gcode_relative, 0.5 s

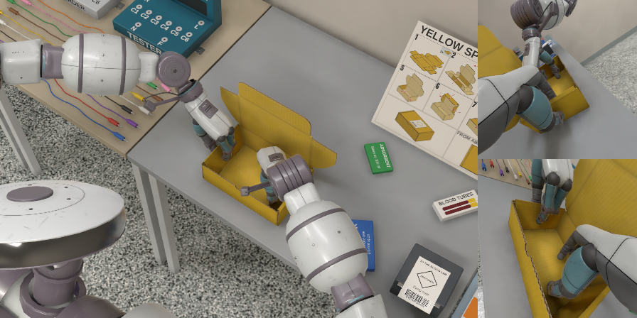R 684 -27 23, 1 0 -100, 72 69 1, 36, tips 21 19 153, 21 98 155, 9 54 92. L 678 121 48, 1 -18 -98, 1 98 -18, 3, tips 22 -43 151, 24 -77 154, 9 -58 79. Base. Camera -56 -478 1483, 44 32 -84, 59 -81 0

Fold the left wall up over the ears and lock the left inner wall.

T1 G91 G1 X0.0 Y0.0 Z0.0 A0.0 B0.0 C0.0 S42.2
T2 G91 G1 X0.3 Y1.1 Z9.1 A2.2 B0.3 C-0.2 S0.0
T2 M100 (index) -0.3 2.5 -0.8
